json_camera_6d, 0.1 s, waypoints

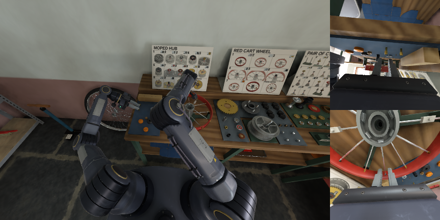R 73 -66 790, -23 46 86, -58 64 -50, 16. L -195 -24 818, 82 40 41, 8 -79 61, 18. Base. Head 5 52. Camera 679, 0 -61 -79
{"right": {"position": [0.073, -0.066, 0.790], "rotation": [0.782, 0.612, -0.118, -0.578, 0.642, -0.504], "gripper": 0.016}, "left": {"position": [-0.195, -0.024, 0.818], "rotation": [-0.573, 0.467, 0.674, 0.079, -0.787, 0.612], "gripper": 0.018}, "base": [0.000, 0.000, 0.000], "head": [0.087, 0.906]}

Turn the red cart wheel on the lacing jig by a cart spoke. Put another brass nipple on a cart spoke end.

{"right": {"position": [0.069, -0.058, 0.805], "rotation": [0.782, 0.612, -0.118, -0.579, 0.642, -0.503], "gripper": 0.016}, "left": {"position": [-0.195, -0.013, 0.833], "rotation": [-0.575, 0.469, 0.670, 0.078, -0.784, 0.616], "gripper": 0.018}, "base": [0.000, -0.001, 0.000], "head": [0.079, 0.905]}
